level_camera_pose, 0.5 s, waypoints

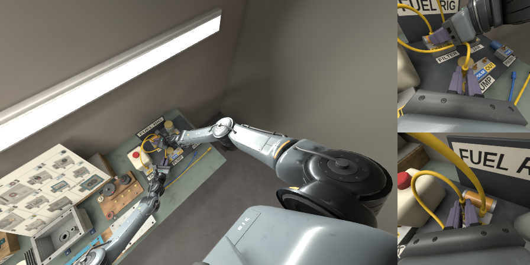R -302 865 320, -78 60 18, 23 0 97, 13. L -215 867 201, 6 46 89, 100 0 -6, 13. Base. Camera 919, 0 91 41, 100 0 0
R424716330422560518523500597013 L446717300506546589600500494013 B500500500

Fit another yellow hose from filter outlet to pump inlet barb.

R424718330421558518523501597000 L446718300506545589600500493000
